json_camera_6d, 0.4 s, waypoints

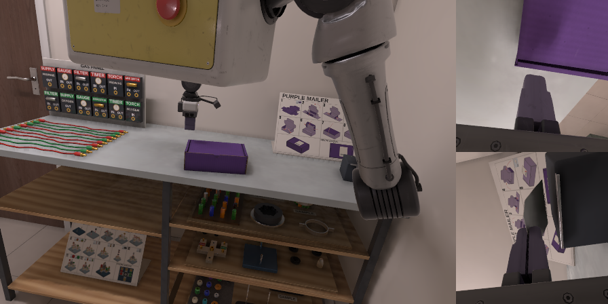R 497 33 946, 26 -31 92, -11 93 34, 0. L -149 -99 1044, -10 93 34, 5 35 -94, 0. Base. Camera 415, 10 -93 -34
{"right": {"position": [0.497, 0.033, 0.946], "rotation": [0.961, 0.185, -0.206, -0.106, 0.933, 0.345], "gripper": 0.000}, "left": {"position": [-0.149, -0.099, 1.044], "rotation": [0.994, 0.077, 0.078, 0.047, 0.347, -0.937], "gripper": 0.000}, "base": [0.000, 0.000, 0.000]}

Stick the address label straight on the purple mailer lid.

{"right": {"position": [0.342, -0.008, 0.944], "rotation": [0.981, 0.152, -0.117, -0.109, 0.944, 0.313], "gripper": 0.001}, "left": {"position": [-0.149, -0.099, 1.044], "rotation": [0.994, 0.078, 0.078, 0.047, 0.348, -0.936], "gripper": 0.000}, "base": [0.000, 0.000, 0.000]}
